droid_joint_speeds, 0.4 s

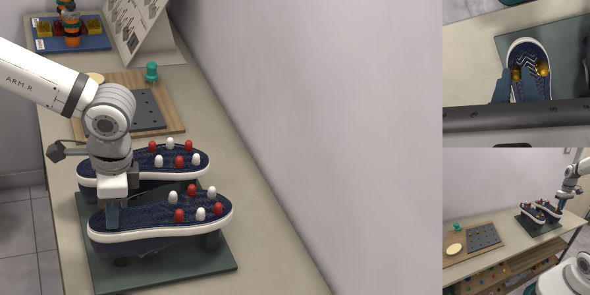R joints 21 -5 117 0 68 167, 395 -129 937, -1 0 -100, 13 99 0, 15. Torso joints 294. Base. Camera 281 -868 1663, 30 74 -60, 95 -31 10

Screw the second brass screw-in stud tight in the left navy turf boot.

[0.01, -0.01, 0.01, 0.02, -0.01, -0.03, 0.76, 0.000, 0.000, 0.000, 0.000]
